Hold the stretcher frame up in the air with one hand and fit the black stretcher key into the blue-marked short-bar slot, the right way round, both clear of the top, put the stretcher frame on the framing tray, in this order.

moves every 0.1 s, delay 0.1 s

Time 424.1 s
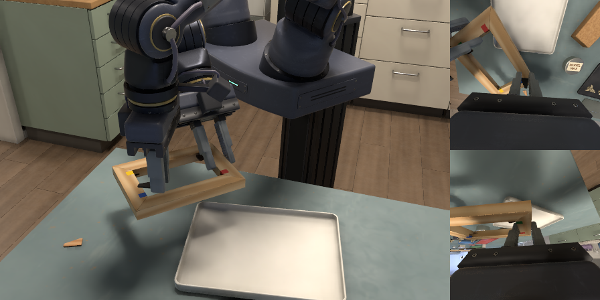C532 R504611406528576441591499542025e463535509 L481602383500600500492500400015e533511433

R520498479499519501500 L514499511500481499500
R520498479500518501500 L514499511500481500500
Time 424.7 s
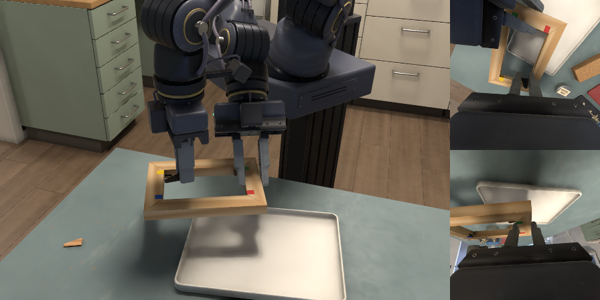C532 R516610392503575434600499503025e498535500 L490603389500600500534500406015e537504438

R503499498 L502512503
L501509502500499500500
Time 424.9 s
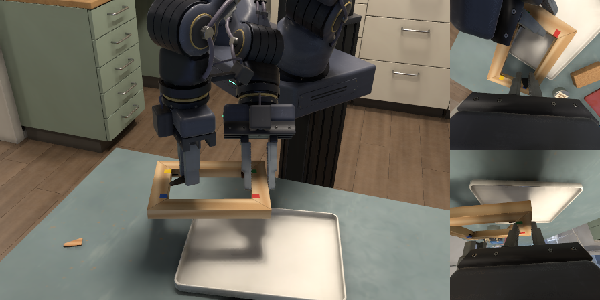C532 R517610391500575434600500500025e500536500 L491605389500600500537500407015e537504437

L501504501
hold
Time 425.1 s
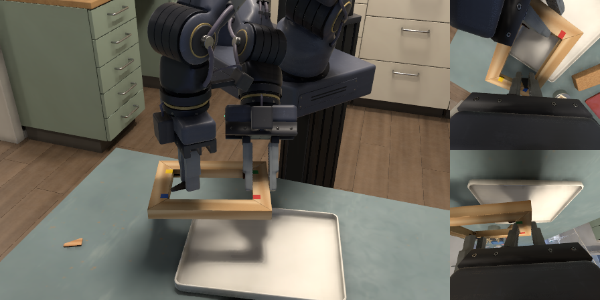C532 R518610390500576435600500499025e500536500 L491607390500600500538500408015e536505437

hold
hold
